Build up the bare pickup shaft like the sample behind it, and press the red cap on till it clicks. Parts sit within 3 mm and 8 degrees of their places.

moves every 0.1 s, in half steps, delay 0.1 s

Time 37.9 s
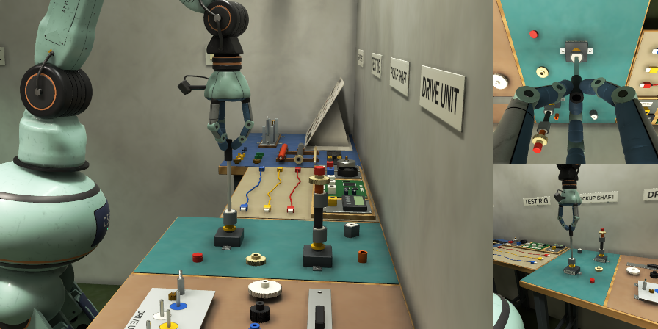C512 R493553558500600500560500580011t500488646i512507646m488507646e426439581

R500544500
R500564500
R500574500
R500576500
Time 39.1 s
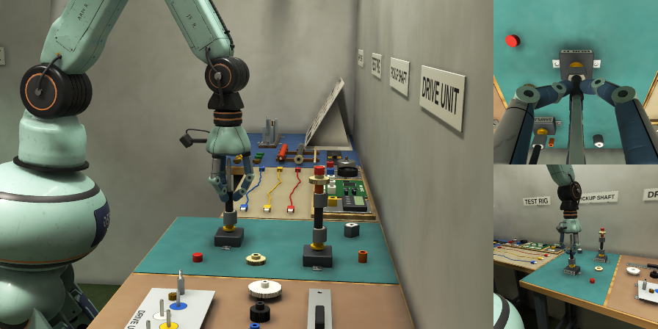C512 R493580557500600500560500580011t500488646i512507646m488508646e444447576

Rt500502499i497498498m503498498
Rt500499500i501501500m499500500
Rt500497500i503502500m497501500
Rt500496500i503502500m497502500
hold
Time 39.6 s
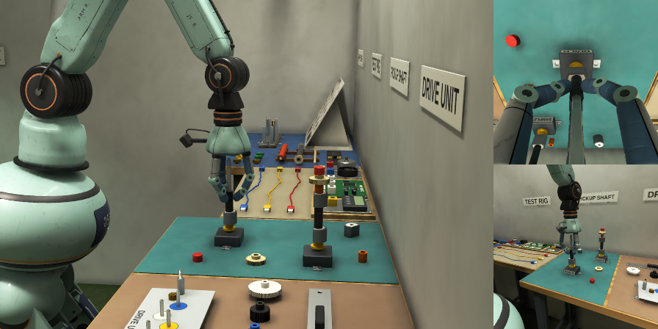C512 R493580557500600500560500580016t500485646i514509646m486508646e444447576

Rt500497500m499501500
Rm499500500
R500498500
R500480500500498500500t500499500
R500458500500492500500t500493500i506503500m494503500
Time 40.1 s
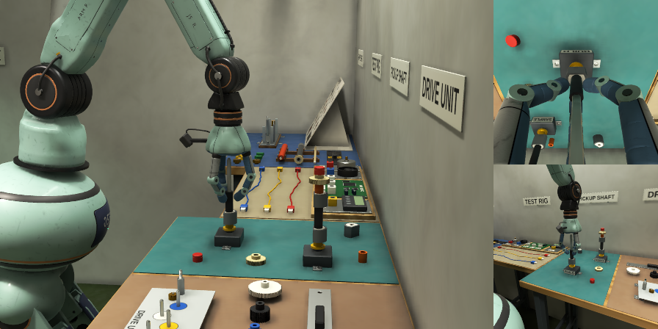C512 R493579558500600500560500580021t500481646i516510646m484509646e443447576

R500428500500480500500t500488500i511506500m489506500
R503406503500466500500t500489500
R520404504500458500500
R546420507500458500500
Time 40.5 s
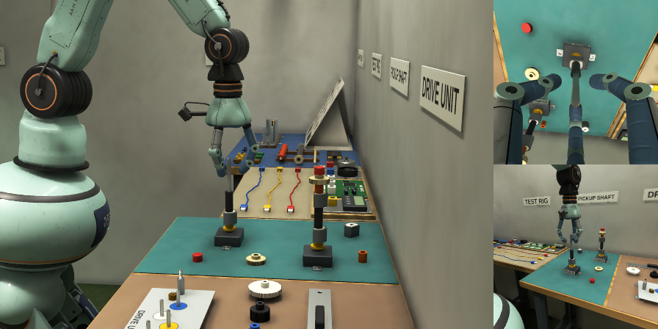C512 R495561558501600500540500591044t500470646i526515646m474515646e432441580

R574470511499458502500
R591518515500458503500
R597548514502458501500
R595556513501456498500
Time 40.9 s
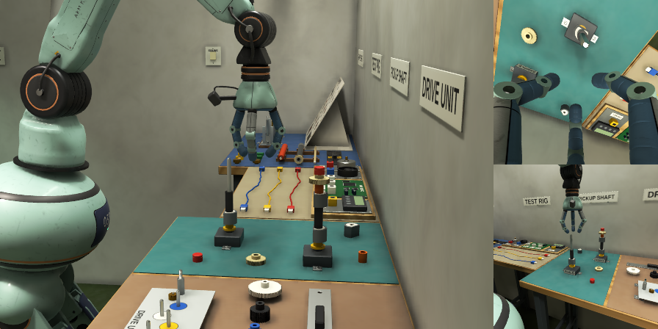C512 R512561561499600500510500600046t500469646i527516646m473515646e444447578

R592558513500456497500
R591558515498458499500
R593558516498458499500
R594560514501458498500
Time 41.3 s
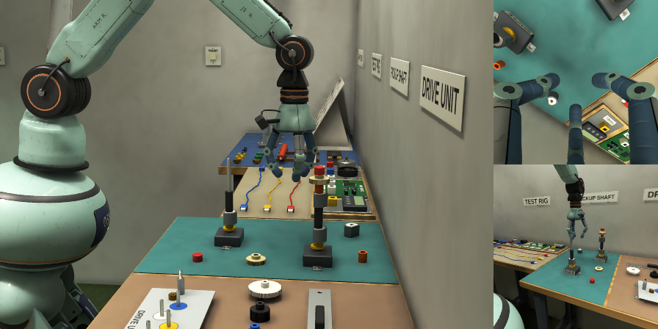C512 R530571564499600499481500598046t500469646i527516646m473515646e458457577

R592560513501458498500
R591560512500458497500
R587560514500460497500
R581562514501462498500
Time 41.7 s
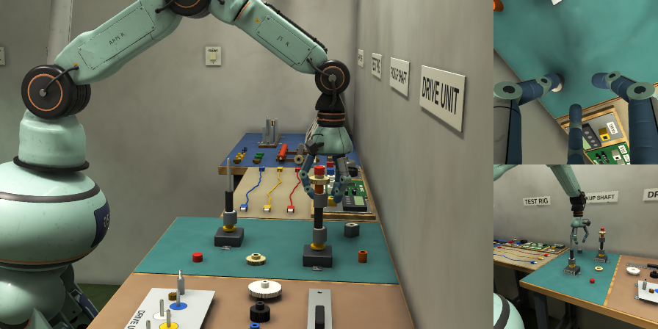C512 R552586567499600500448500585046t500469646i527516646m473515646e477481577

R558552508501476498500
R532540502500490497500
R513520500
hold
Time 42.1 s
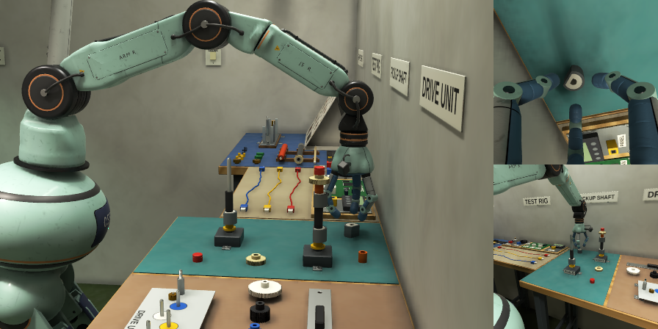C512 R560594569499600500438500579046t500469646i527516646m473515646e483492577

R500502500
hold
hold
hold
R499520502500498500500
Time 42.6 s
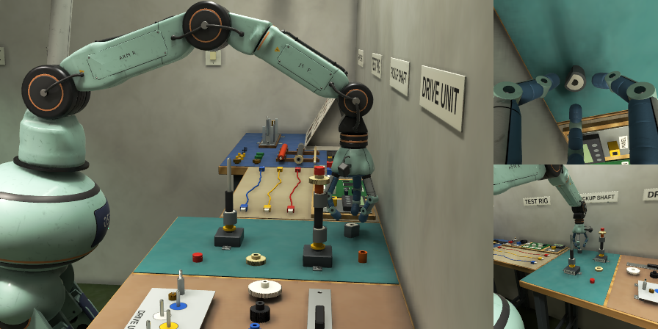C512 R560594569500600500439500579046t500469646i527516646m473515646e483492577

R497538503t500505500i496498500m504498500
R497534503500498500500
R500516503t500505500
R500506500t500505500i496498500m504498500
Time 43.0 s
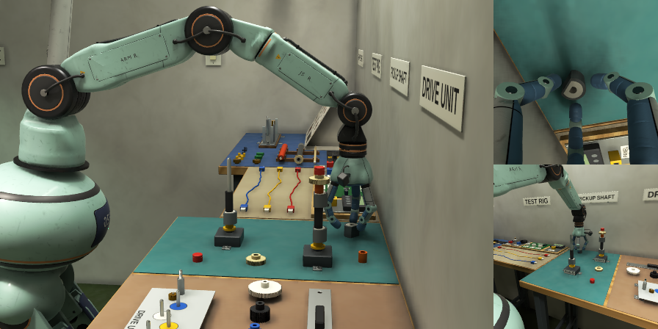C512 R560600569500600500437500578039t500473646i524514646m476514646e484496578

Rt500505500i496498500m504498500
Rt500505500i496498500
Rt500505500i496498500m504498500
Rt500505500i496498500m504498500
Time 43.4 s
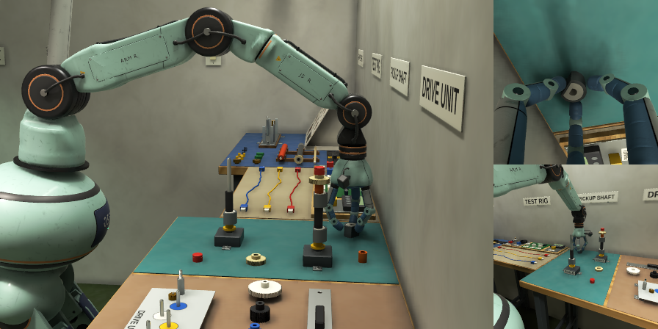C512 R560601569500600500437500578029t500479647i520512646m480512646e484496577

Rt500499500i496498500m504498500
Rt500502499i498498499m502498499
R497490500t500506497i493495496m507496496
R493476499500504500500t500511495i489494494m511494494
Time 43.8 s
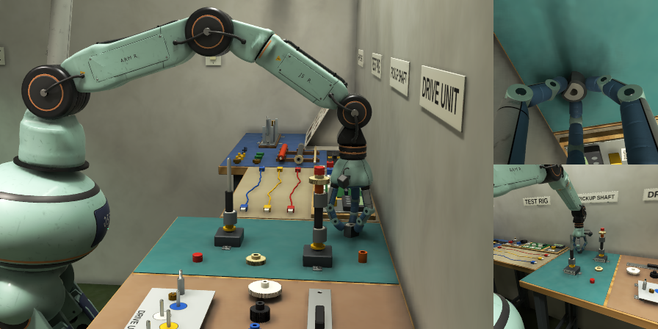C512 R560601569500600500437500578027t500479647i519511647m481511647e484496577

R475454495500522500500t500511495i488494494m512493494
R454438493500544500500t500510496i489494495
R438434491500562500500m511493495
R432436489500572500500
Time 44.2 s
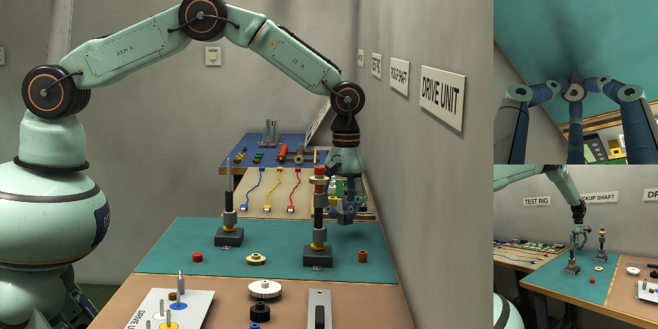C512 R555592568500600500451500587024t500481646i518511646m482511646e479485577

R430438487502576501500
R428440488502576501500
R426440489502576501500
R426440489502578501500
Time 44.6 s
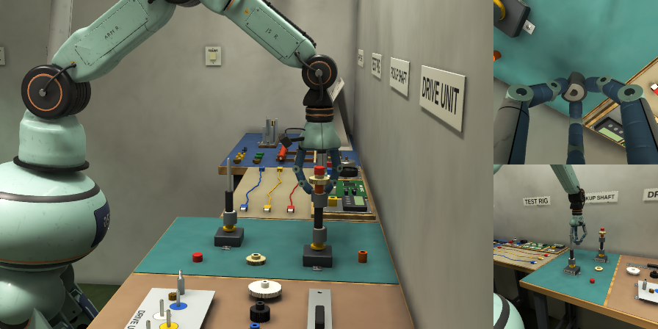C512 R538577565501600500511500599024t500481646i518511646m482511646e464463577

R428440488499578502500
R428440488499576502500
R428440488502576501500
R428440488502578501500
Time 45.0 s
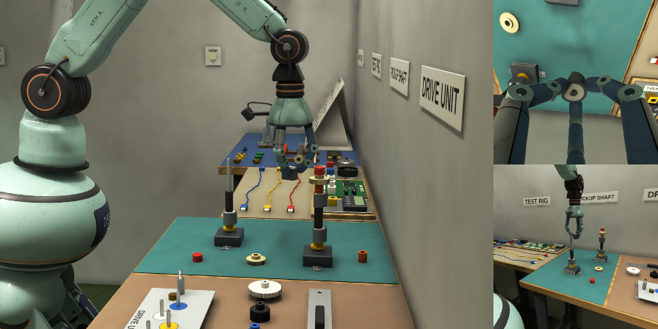C512 R524565563501600499558500581024t500481646i518511646m482511646e453453578

R428440488500578503500
R428440488500576503500
R428442488500576500500
R430444487500574500500
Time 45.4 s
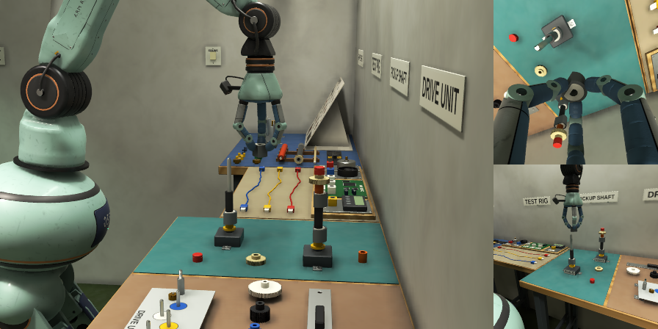C512 R508552560500600500593500536024t500481646i518511646m482511646e437443580

R441452491502560501500
R457466493500544503500
R477484497500524503500
hold
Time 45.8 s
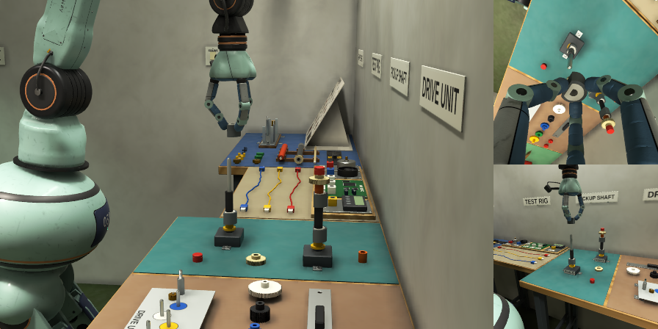C512 R495542558500600500600500491024t500481646i518511646m482511646e423437583

hold
hold
R499522502500498500500
R497544500
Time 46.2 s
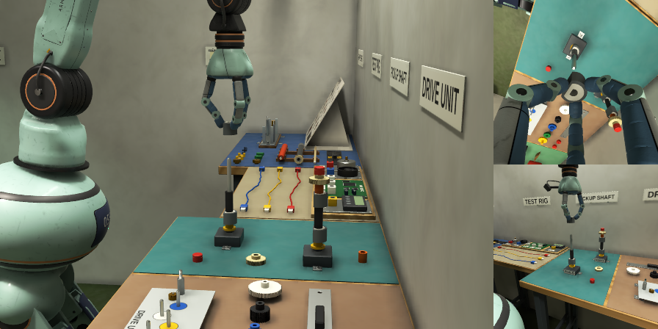C512 R494541558500600500599500488024t500481646i518511646m482511646e422437583

R498548499500498500500
R500538500
R500526500
R499518502
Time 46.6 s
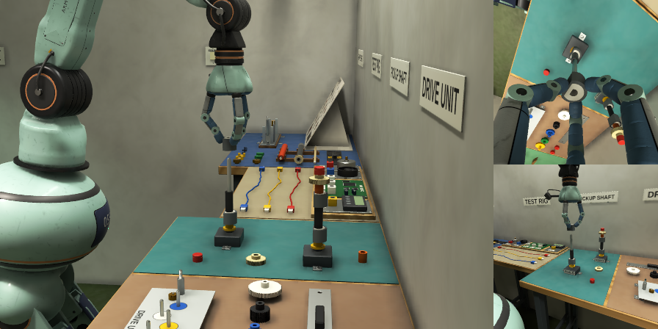C512 R494550558500600500599500489024t500481646i518511646m482511646e426438582

R500512500
R500510500
R500510500
R500512500
